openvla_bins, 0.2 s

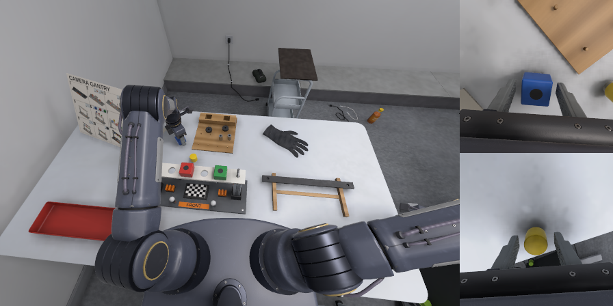R 650 291 704, 0 53 85, 38 -78 49, 54. L -251 -73 934, 0 53 85, 58 69 -44, 62. Base. Head 0 58. Camera 787, 0 -53 -85

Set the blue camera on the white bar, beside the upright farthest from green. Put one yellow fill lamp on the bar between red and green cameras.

128 128 128 128 128 128 47 128 128 128 128 128 128 65 128 128 128 128 128
